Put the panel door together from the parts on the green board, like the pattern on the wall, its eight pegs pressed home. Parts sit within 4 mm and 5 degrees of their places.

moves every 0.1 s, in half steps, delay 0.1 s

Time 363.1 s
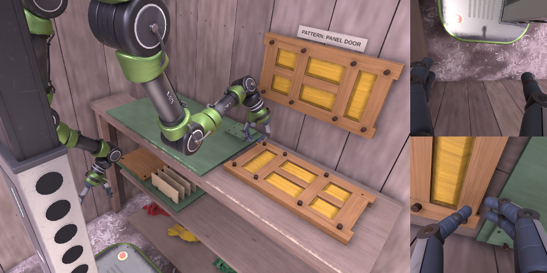C533 R561666501504599510406500534019t500481646i512518647m488517646e491621433 L391744481488598487432482429126t500575645i512426647m488426647e370628459

R484496659520520486500
R486496649518518486500
R487498620515514489500
R491498588511510490500
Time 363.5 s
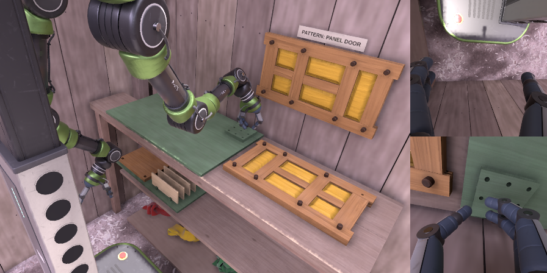C533 R559666527513597519410504544019t500481646i512517647m488517646e493612449 L391744481488598487432483429126t500575645i512426647m488426647e370628459

R494498550
hold
hold
R498498500502500500500
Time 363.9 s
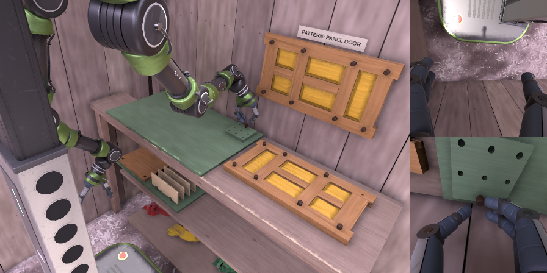C533 R558666539518596522413505548019t500481646i512517647m488517646e494605458 L391744481488598487432482429126t500575645i512426647m488426647e370628459

hold
hold
R508500492
R516500485
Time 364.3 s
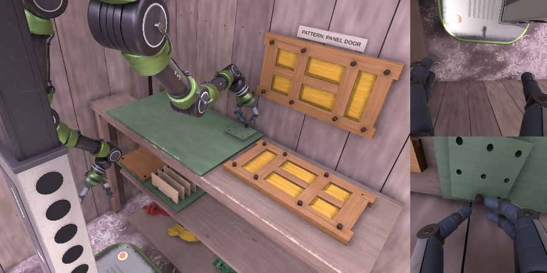C533 R558666540518596523413505548019t500481646i512517647m488517646e494605458 L391744481488598487432483429126t500575645i512426647m488426647e370628459

R522500479
R522498477500502500500
R516498483
R509498490
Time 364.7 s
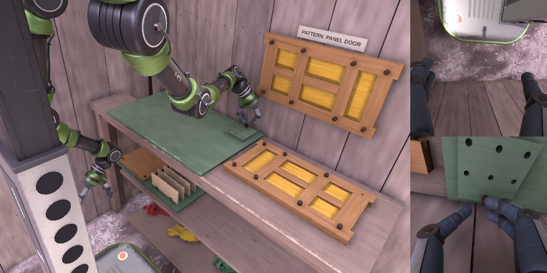C533 R560666537518596523413505548019t500481646i512517647m488517646e495606457 L391744481488598487432483429126t500575645i512426647m488426647e370628459

hold
hold
hold
hold
hold
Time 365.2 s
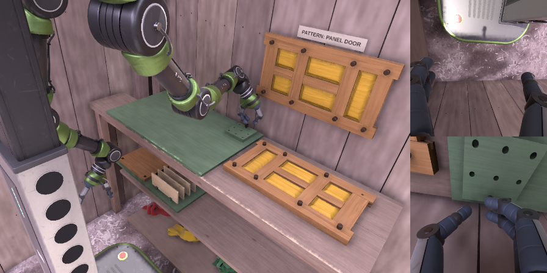C533 R562666536518596522413505549019t500481646i512517647m488517646e496606456 L391744481488598487432483429126t500575645i512426647m488426647e370628459

R501498496
hold
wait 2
R496504509
R489508518
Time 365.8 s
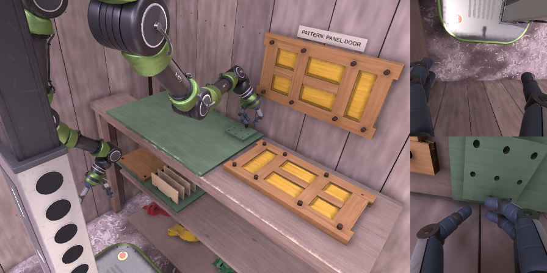C533 R562666536518596522413505549019t500481646i512517647m488517646e496606456 L391744481488598487432483429126t500575645i512426647m488426647e370628459

R488512526500498500500
R486514525
R489522518
R494526509
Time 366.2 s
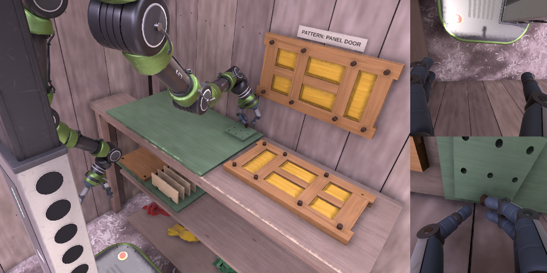C533 R560668540518596522413505548019t500481646i512517647m488517646e496603459 L391744481488598487432483429126t500575645i512426647m488426647e370628459

R496530501
R499526498
hold
R499508498
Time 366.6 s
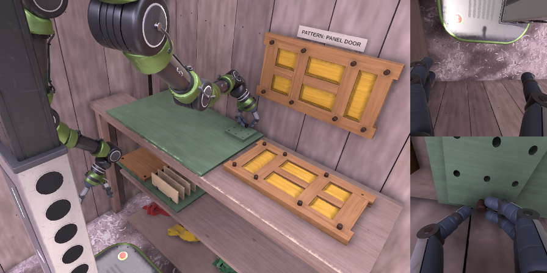C533 R560673541518596522413505548019t500481646i512517647m488517646e496601461 L391744481488598487432483429126t500575645i512426647m488426647e370628459

hold
hold
hold
Rt500505500i500495500m500495500
hold
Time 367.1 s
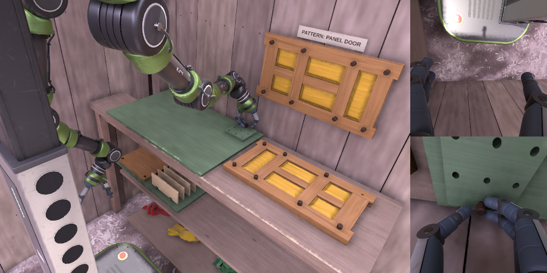C533 R560674541518596522413505548019t500481646i512517647m488517646e497601462 L391744481488598487432483429126t500575645i512426647m488426647e370628459

Rt500505500i500494500m500495500
Rt500505500i500494500m500495500
Rt500503500i500499500m500495500
Rt500502499i500498499m500499499
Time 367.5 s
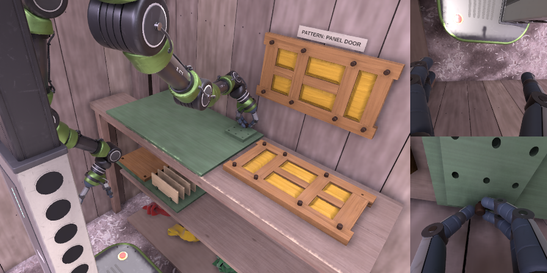C533 R559674541518596522413505548009t500487646i512512648m488512647e497601462 L391744481488598487432483429126t500575645i512426647m488426647e370628459

Rt500507497i500493497m500495498
Rt500514493i500488495m500490495
Rt500517492i500485494m500487494
Ri500486494
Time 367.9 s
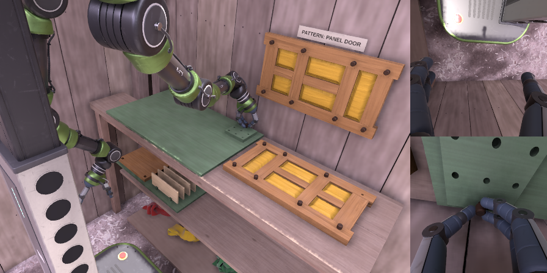C533 R559674541518596522413505548006t500489645i512511647m488511646e497601462 L391744481488598487432483429126t500575645i512426647m488426647e370628459

R500494498t500510496i500490496m500491497
R500486498
R500476498
R500470498
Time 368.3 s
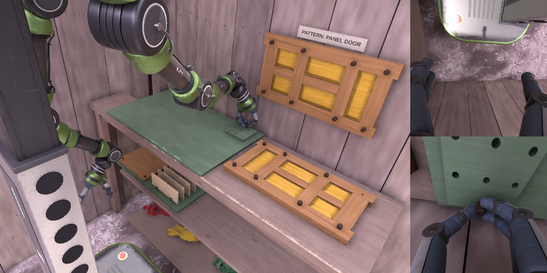C533 R560673541518596522413505548005t500489645i512511646m488511647e497601461 L391744481488598487432483429126t500575645i512426647m488426647e370628459

R497466495
R494468492
R491468487500500502500
R485468484497500503500
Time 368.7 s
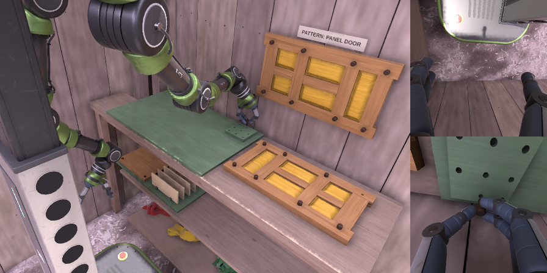C533 R559668540518596522413505548005t500489645i512511646m488511647e496602460 L391744481488598487432483429126t500575645i512426647m488426647e370628459

R487470485
R490478489497500503500
hold
hold
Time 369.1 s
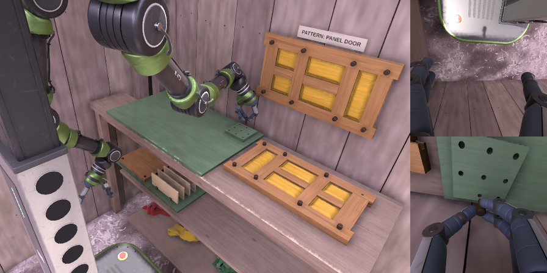C533 R557664539516596521412504548005t500489645i512511646m488511647e495605458 L391744481488598487432483429126t500575645i512426647m488426647e370628459

hold
hold
B500498500
B500491500
Rt500509496m500490495 B500480500
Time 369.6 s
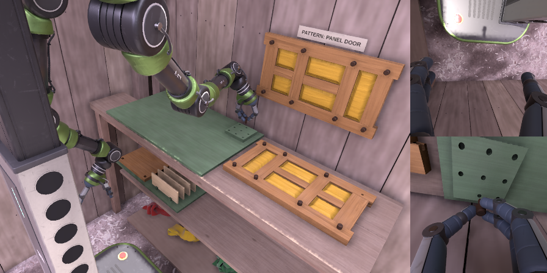C533 R557664538516597521412504548005t500489645i512511646m488511647e495605458 L391744481488598487432483429126t500575645i512426647m488426647e370628459

B500470500
B500460500
B500452499
B500445499
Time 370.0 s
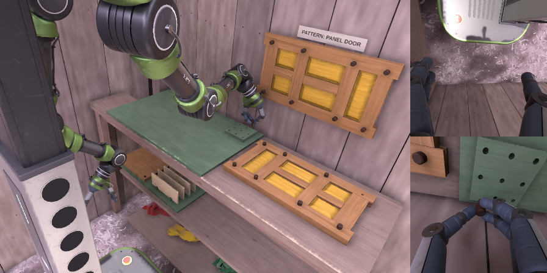C533 R566664531516597520412504548005t500489645i512510646m488511646e503605450 L399744473488598487432483429126t500575645i512426647m488426647e378628451

B501439500
B501435500
B500432500
B500431499
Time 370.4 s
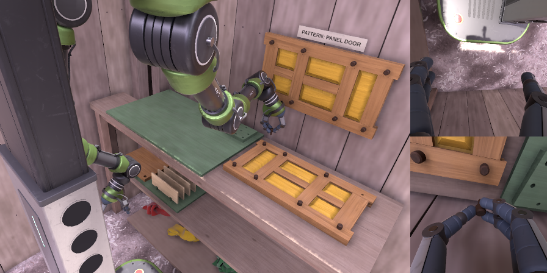C533 R585664513516597521413504548005t500489645i512510646m488511646e522605432 L418744456488598487432483429126t500575645i512426647m488426647e397628434

B500431500
B501433500
B501436500
B500442499
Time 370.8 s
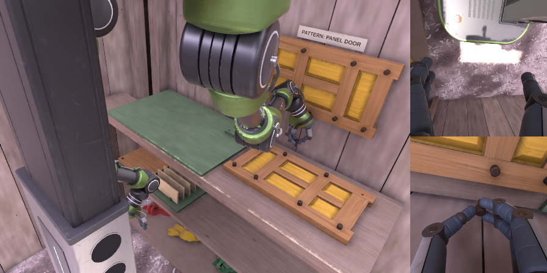C533 R606664492515597521413504548005t500489645i512510646m488511646e543605412 L440744435488598488432483429126t500575645i512426647m488426647e418628413

B500448499
B500456500
B500464500
B500474500
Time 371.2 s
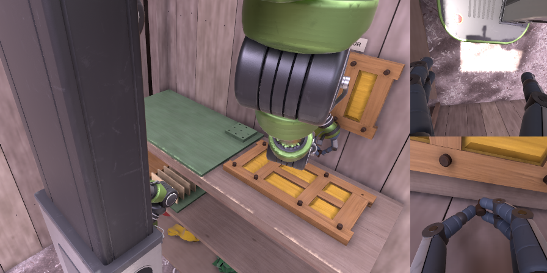C533 R623664476515597521413503548005t500489645i512510646m488511646e560605396 L457744420488598488432483429126t500575645i512426647m488426647e435628398

B500484500
hold
hold
R496498499 B500500500
